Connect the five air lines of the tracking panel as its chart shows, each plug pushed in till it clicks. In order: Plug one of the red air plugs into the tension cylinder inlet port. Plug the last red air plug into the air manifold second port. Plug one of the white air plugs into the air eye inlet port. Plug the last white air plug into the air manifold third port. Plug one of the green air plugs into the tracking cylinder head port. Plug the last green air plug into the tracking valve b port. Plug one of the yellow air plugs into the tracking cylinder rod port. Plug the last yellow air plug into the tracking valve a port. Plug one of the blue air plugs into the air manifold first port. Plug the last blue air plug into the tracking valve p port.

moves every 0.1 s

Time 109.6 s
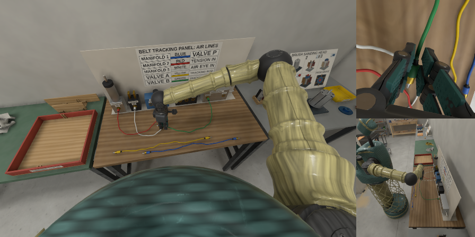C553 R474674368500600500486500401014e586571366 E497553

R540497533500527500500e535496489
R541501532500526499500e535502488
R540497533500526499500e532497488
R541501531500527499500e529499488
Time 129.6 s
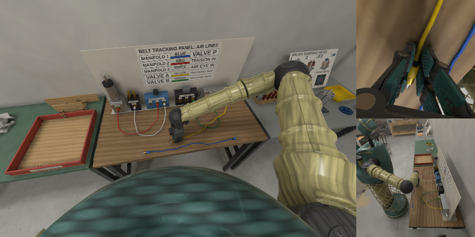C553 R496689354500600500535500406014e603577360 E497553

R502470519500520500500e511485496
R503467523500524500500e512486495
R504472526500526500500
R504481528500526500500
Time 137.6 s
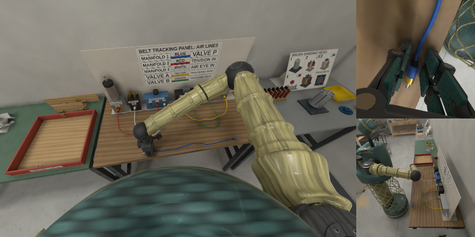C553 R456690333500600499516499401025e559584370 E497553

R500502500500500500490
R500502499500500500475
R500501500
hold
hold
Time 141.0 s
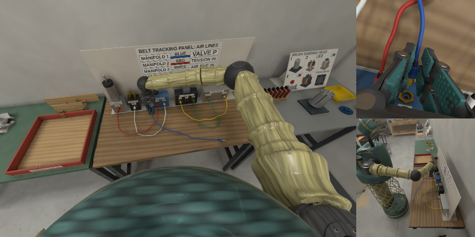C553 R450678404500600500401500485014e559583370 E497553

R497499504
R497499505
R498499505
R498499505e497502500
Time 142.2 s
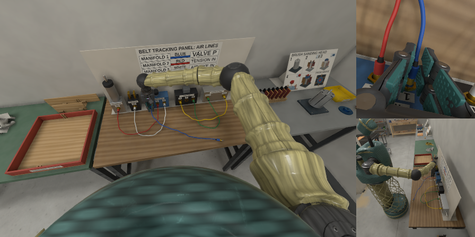C553 R448679410500600499401500485014e555585370 E497553

R499499507
R499499508
R498500510
R498500510
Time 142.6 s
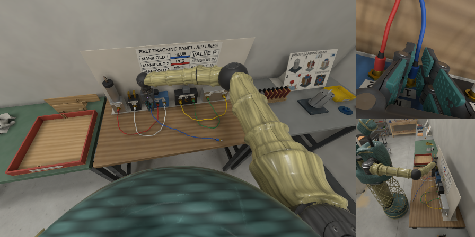C553 R448679412500600498401500485014e554585370 E497553

hold
hold
hold
R500499503
R500499499e504501500
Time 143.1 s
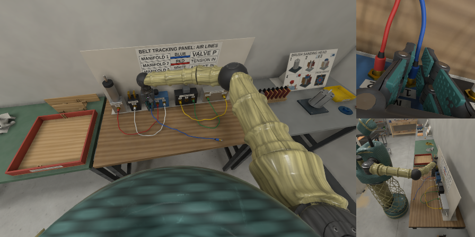C553 R448679412500600498401500485013e554585370 E497553

R500499498
hold
hold
R500499499500500500517
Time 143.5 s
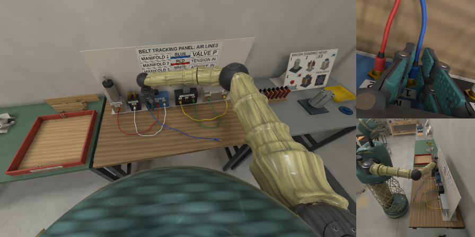C553 R448679412500600499401500485013e555585370 E497553

R500499500
R500498500
R500497499501501500500
R502491491501504500500
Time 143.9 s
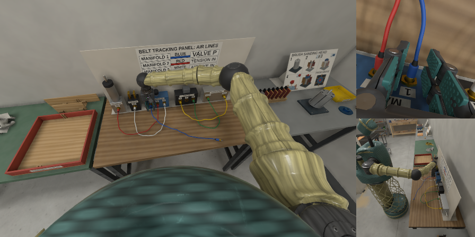C553 R448678412500600500401500485031e555585370 E497553

R505483482500508500500
R517481474500514500500e528488499
R530485469500520500505
R542492472499523501500
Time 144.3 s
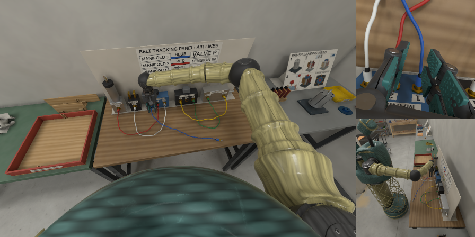C553 R453672403500600501400500501031e566579370 E497553

R547498475499524501509e551495492
R549502476499524500500e550500490
R550503476499524500505e549498488
R550503476499525500500e548497486
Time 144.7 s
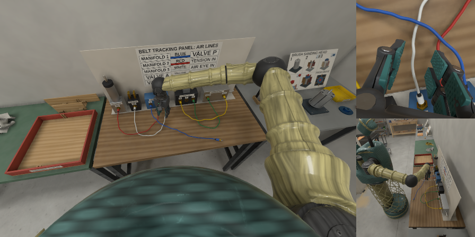C553 R473671392499600501407499536044e588577365 E497553

R550501477499525500505e550497483
R550502477499524500500e548500481
R550503476498524500505e547499479
R549502476498524500500e548500476
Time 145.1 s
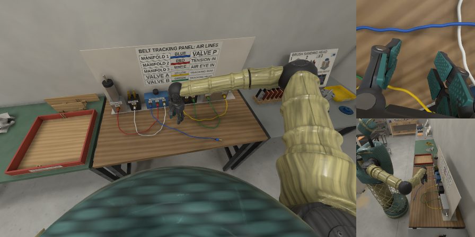C553 R494671382499600501426499567053e609575357 E497553

R549501477499525499505e547501474
R550502476499525499500e547501471
R550503476499524500505e546501468
R549502477499524500500e544501466
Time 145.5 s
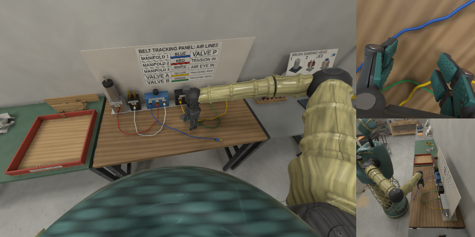C553 R519672370499600500460499591065e630576344 E497553

R549503477500524499507e544503463
R549503477500524499500e543503460
R548505477499523500500e540503458
R546509478499521500500e537503458
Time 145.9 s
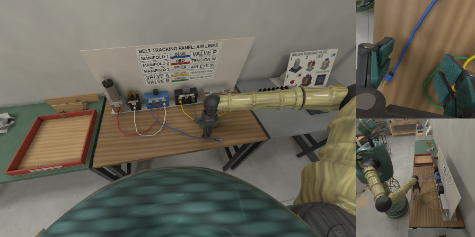C553 R540673360499600500495500600072e649577326 E497553

R542514480500518500500e530505461
R532515483499514499500e523508469
R522512489499509499500e517517474
R511508495500505499500e511516483
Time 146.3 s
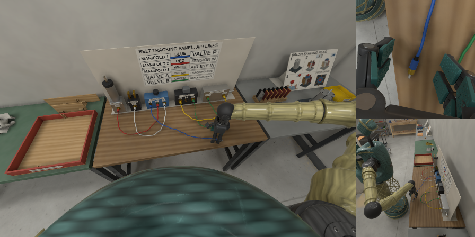C553 R554679353499600500516500599072e660582312 E497553

R504503498
R500500500500500500500
hold
R499501500500500500460
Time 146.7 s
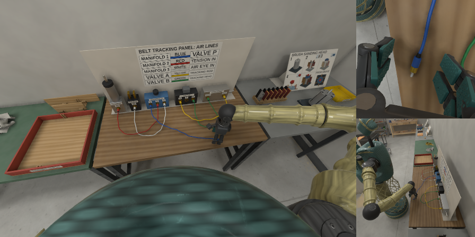C553 R556680353500600500518500598072e661583310 E497553

R501508502500501500460e499513498
R502518505500503500460e500524495
R502522504500502500473e499523496
R501520502500501500500e498515499
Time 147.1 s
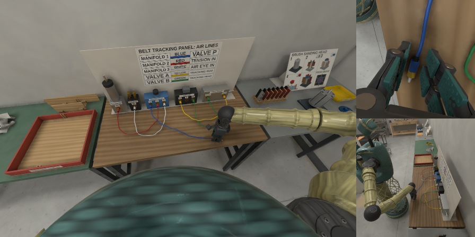C553 R556686354500600500520500598025e660591308 E497553

R500513501
R499505500
hold
R499500499500500500475
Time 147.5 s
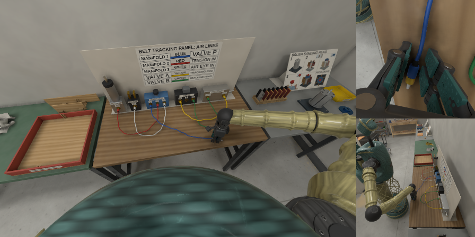C553 R556690354500600500521500598025e660592309 E497553

hold
R499500500
hold
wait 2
R496489505500494500500
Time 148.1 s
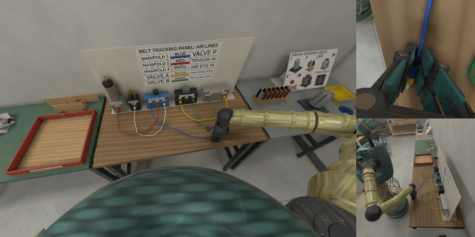C553 R556690354500600500521500598014e660592309 E497553

R492477511500487500500
R488469518500481500500
R485468522500477499500e491489517
R483474525500475499500e486493521
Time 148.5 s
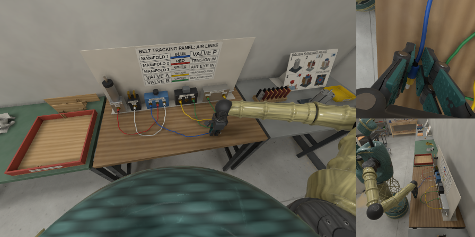C553 R552678361500600500494500600014e657587314 E497553

R482483526500475500500
R482491527500475500500
R481495527500474500500
R481497527501474500500e480498523
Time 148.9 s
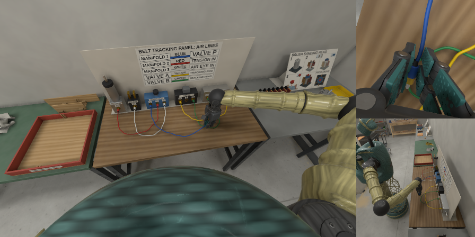C553 R544673373500600499457501590014e650585325 E497553

R481498528501475500500e479502522
R481499527501475500500e479502521
R481499527500474500500
R482499527500474500500
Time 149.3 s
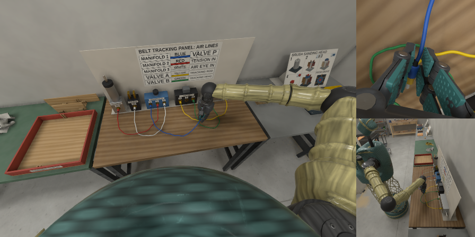C553 R536673385500600499426500567014e640585334 E497553

R481499527501474500500e478497520
R481499527501474500500e479500518
R482499528501475500500e476500519
R482499528501475500500e476500518
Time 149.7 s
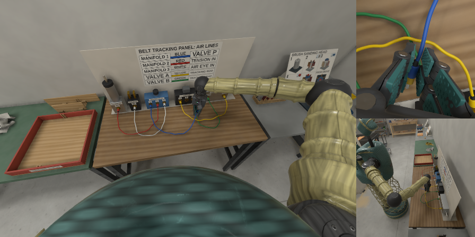C553 R528673397500600500406500534014e631584343 E497553

R481499527501474500500e476501517
R480503528501475500500e473503518
R480508529501477500500e472503518
R483513525500481500500e476506514
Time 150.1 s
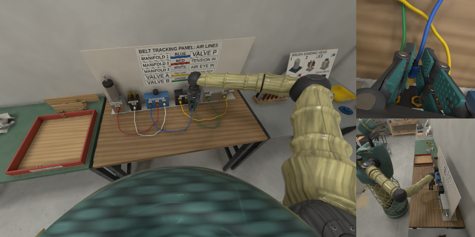C553 R520674410500600500400500497014e619585351 E497553

R488513519501487500500e480507511
R494509509501494500500e490505505
R498502502
hold
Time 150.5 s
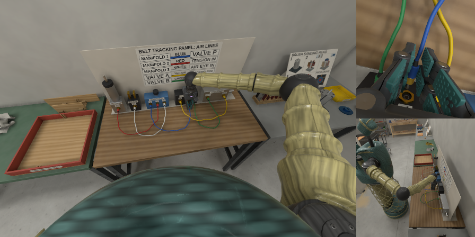C553 R516679415500600500401500485014e614587353 E497553

R500500499
hold
hold
hold
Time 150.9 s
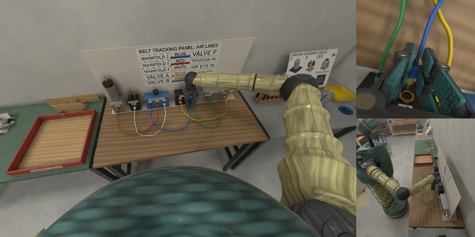C553 R516679415499600500401499485014e614587353 E497553

R498499502
R497499504
R497500505
R497500505
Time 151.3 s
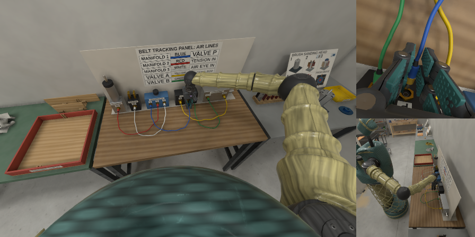C553 R516679416499600500401499485014e613587354 E497553

R497500505
R498499505
R498500505
R498500506
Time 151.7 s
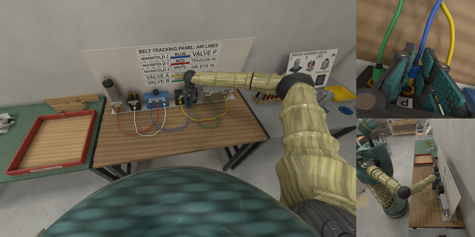C553 R515679419499600500401499485014e611587355 E497553

R499500506
R499499505
R499499505
R499500506e497505501
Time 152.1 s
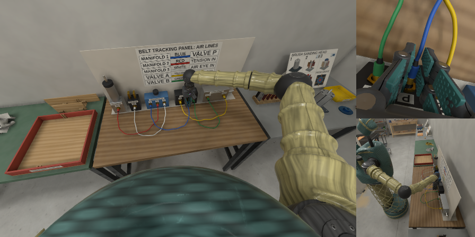C553 R514679421500600500401499485014e610587356 E497553

R499500507
R499500507
R499500507
R498500509
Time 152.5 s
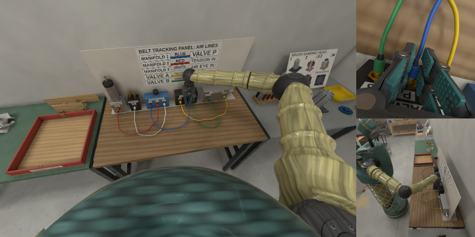C553 R514678423500600499401499485014e608588357 E497553

R498500510501500500500
hold
R499500507
hold
hold
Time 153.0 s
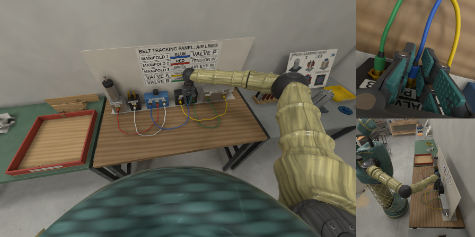C553 R514678424500600498401500485014e607587357 E497553

R499500502502500500500
R500500499
R500500498
hold
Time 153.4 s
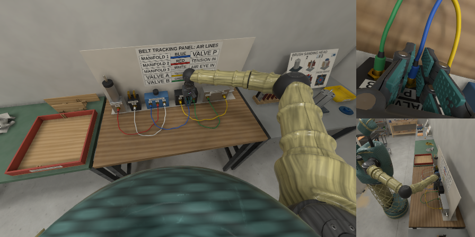C553 R514678423500600500401500485014e609587356 E497553

hold
R499500499500500500514
R500499499
R499499500
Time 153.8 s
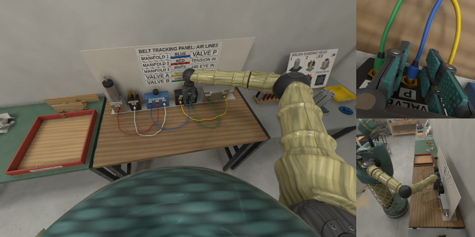C553 R514678423500600500401500485028e609587356 E497553

R499497499
R500491492
R503483483500500500505e512493495
R504473474e518489492
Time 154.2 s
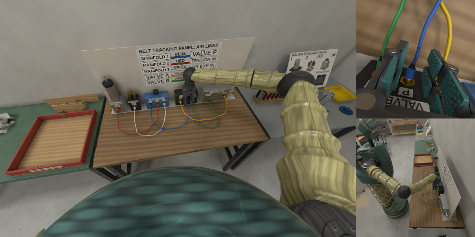C553 R515673418500600500401500485033e611585355 E497553

R505466469500500500511e521485490
R505461469e520481490
R504460469499500500512e520480489
R504461469e519480489
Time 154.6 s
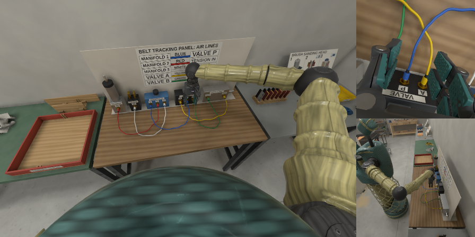C553 R517657404500600501401500485054e621578350 E497553

R504463472499500500507e515481491
R503470477e512487492
R502477484
R501489491
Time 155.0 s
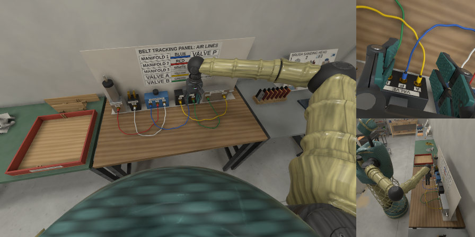C553 R518645396500600501401500485060e627571347 E497553

hold
hold
hold
hold
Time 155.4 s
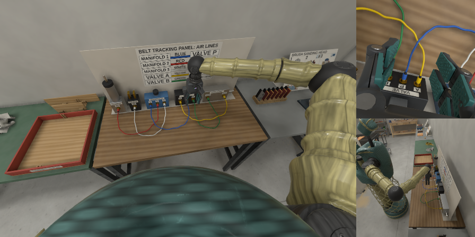C553 R518645395500600500401500485060e627570346 E497553

hold
hold
hold
hold
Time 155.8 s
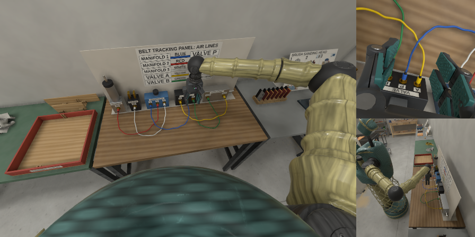C553 R518645395500600500401500485060e627570346 E497553

hold
hold
hold
hold
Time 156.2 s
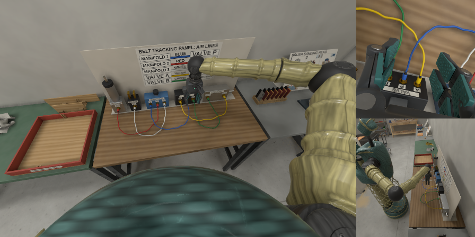C553 R518645395500600500401500485060e627570346 E497553

done
